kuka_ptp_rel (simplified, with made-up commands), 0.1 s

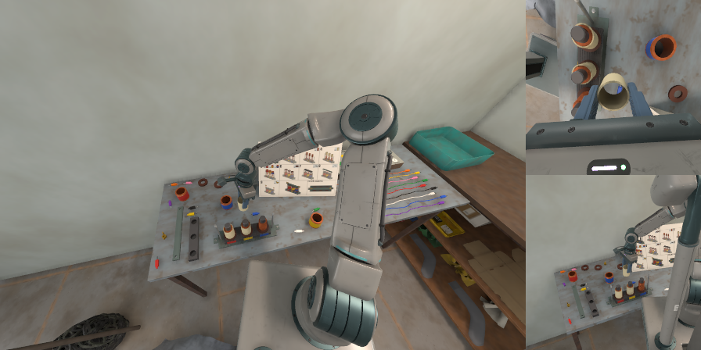R joints 13 46 63 119 -48 44 -43, 396 284 180, -8 15 -99, 86 50 1, 42. Torso joints 600. Base. Head 6 49. Camera 2 158 809, 66 7 -75, 10 -99 0

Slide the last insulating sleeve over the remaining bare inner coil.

PTP_REL {A1 4.15, A2 -0.03, A3 2.85, A4 2.72, A5 -0.73, A6 0.70, A7 -3.73}
GRIP(36.0)
SET_torso({t1 1.4})
